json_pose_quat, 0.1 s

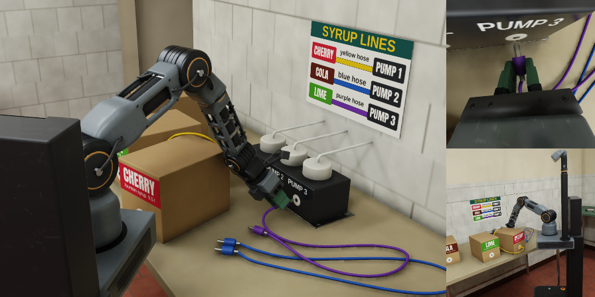R 504 -357 58, 17 -61 -78, -69 -64 34, 20. Base. Camera -749 -469 751, 90 20 -39, 22 -98 0
{"arm": {"position": [0.504, -0.357, 0.058], "rotation": [0.269, 0.883, -0.332, 0.198], "gripper": 0.020}, "base": [0.000, 0.000, 0.000]}

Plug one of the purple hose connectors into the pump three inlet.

{"arm": {"position": [0.508, -0.362, 0.059], "rotation": [0.261, 0.886, -0.339, 0.179], "gripper": 0.000}}
